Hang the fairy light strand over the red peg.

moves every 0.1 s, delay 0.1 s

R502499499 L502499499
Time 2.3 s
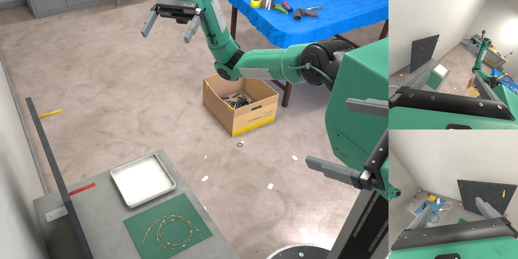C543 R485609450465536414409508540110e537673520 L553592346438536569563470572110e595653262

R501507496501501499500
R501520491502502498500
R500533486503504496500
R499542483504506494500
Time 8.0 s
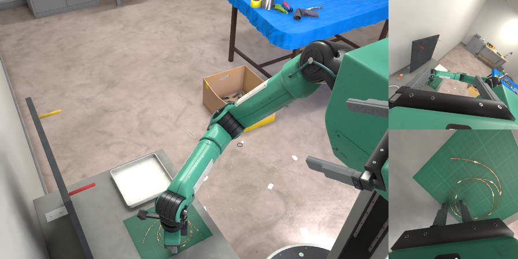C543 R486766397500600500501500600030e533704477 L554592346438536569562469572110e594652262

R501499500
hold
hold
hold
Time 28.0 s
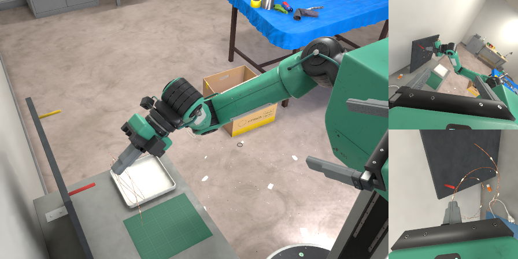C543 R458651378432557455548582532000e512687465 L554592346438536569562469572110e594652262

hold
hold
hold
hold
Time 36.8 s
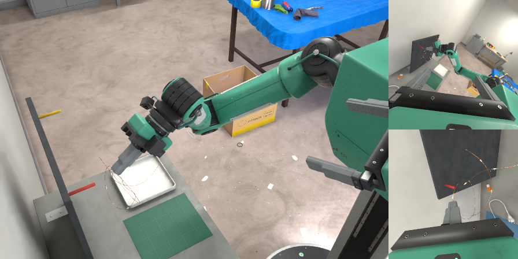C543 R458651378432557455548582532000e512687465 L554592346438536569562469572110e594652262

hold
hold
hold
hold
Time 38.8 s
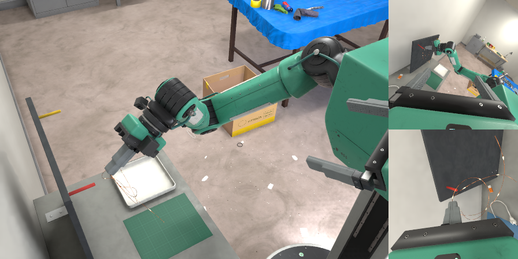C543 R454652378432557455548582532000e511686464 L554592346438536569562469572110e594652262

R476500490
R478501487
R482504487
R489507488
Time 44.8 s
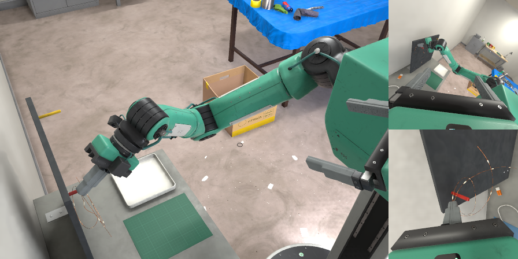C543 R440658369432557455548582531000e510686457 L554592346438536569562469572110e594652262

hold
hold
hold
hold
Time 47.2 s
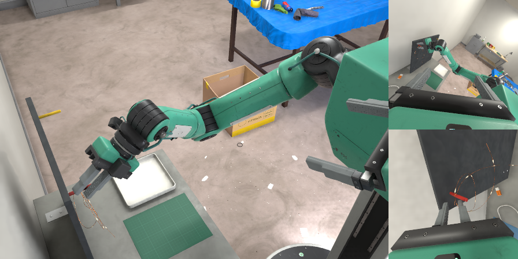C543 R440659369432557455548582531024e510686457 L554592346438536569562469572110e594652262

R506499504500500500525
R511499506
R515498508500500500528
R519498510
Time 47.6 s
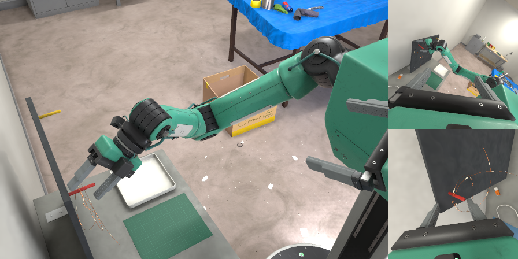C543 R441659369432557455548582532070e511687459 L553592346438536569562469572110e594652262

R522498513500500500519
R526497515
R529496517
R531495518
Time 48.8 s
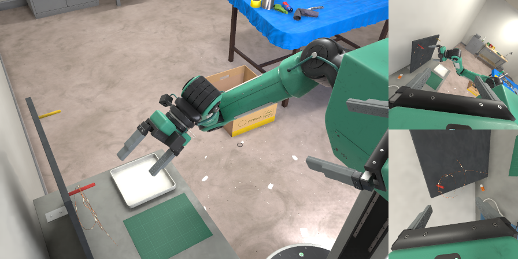C543 R469655385432557455548582532110e517691473 L554592346438536569562469572110e594653262

hold
hold
hold
hold
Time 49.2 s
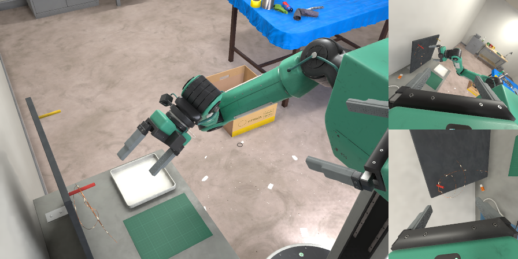C543 R469655385432558455548582532110e517691473 L553592346438536569562469572110e594652262

hold
hold
hold
hold
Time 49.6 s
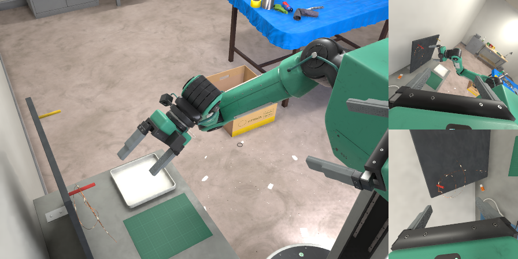C543 R469655385432558455548582532110e517691473 L554592346438536569562469572110e594652262

hold
hold
hold
hold
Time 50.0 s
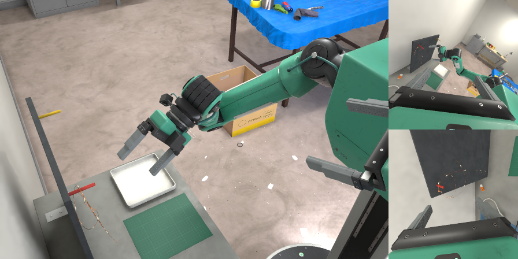C543 R469655385432558455548582532110e517691473 L554592346438536569562469572110e594652262

done
